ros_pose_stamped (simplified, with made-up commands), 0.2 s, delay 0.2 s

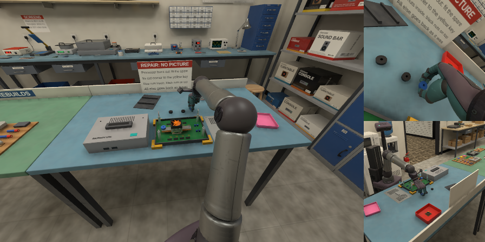R 665 -238 885, 0 0 -100, 96 -27 0, 17, tips 15 31 124, 24 61 125, 6 63 125, -10 42 57, -22 41 52. Base. Head -24 37. Camera 22 117 1342, 73 -32 -61, -41 -91 0
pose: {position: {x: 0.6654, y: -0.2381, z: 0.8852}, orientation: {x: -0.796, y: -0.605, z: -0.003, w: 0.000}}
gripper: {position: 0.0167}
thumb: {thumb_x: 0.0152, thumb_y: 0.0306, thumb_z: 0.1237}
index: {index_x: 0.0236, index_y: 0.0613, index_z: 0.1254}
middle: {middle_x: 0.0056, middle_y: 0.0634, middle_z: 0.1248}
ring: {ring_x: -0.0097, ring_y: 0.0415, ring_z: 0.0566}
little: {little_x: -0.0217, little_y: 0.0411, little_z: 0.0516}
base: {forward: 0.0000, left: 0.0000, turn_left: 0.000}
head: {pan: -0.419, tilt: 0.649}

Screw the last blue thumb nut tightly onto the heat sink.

pose: {position: {x: 0.6205, y: -0.2104, z: 0.9720}, orientation: {x: -0.742, y: -0.670, z: -0.002, w: 0.000}}
gripper: {position: 0.0020}
thumb: {thumb_x: 0.0171, thumb_y: 0.0512, thumb_z: 0.1165}
index: {index_x: 0.0217, index_y: 0.0518, index_z: 0.1214}
middle: {middle_x: 0.0055, middle_y: 0.0540, middle_z: 0.1212}
ring: {ring_x: -0.0106, ring_y: 0.0425, ring_z: 0.0556}
little: {little_x: -0.0214, little_y: 0.0413, little_z: 0.0514}
base: {forward: 0.0000, left: 0.0001, turn_left: 0.000}
